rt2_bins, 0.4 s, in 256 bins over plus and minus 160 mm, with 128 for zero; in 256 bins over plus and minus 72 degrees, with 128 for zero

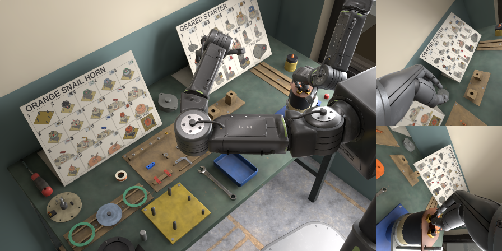R 386 -38 183, 21 -33 -92, 97 19 15, 0, tips 13 30 105, 13 48 106, 6 38 53, -8 34 48, -18 34 43. L 533 240 272, 0 0 -100, -97 26 0, 8, tips 13 -25 105, 13 -54 105, 6 -37 62, -8 -33 56, -18 -33 50. Base. Camera -352 811 1164, 59 -32 -74, -49 -87 -1

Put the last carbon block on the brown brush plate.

0 128 128 127 128 128 127 255 128 128 128 128 128 128 128 128 128 128 128 128 128 128 128 128 128 128 128 128 128 232 128 128 128 128 128 128 128 128 128 128 128 128 128 128 128 128 128 128
